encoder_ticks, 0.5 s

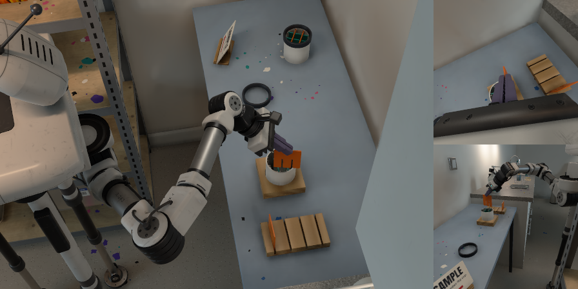R joints 79 106 -74 129 -110 83 79, 723 -129 1013, 62 -29 -73, -42 -91 0, 2. Torso joints 560. Base. Camera 335 -946 2300, 14 57 -81, 95 -32 -6
2944,3251,1208,3513,795,2994,2946,2,560,0,0,2048

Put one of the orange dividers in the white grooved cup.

2936,3220,1225,3538,814,2925,2838,0,560,0,0,2048
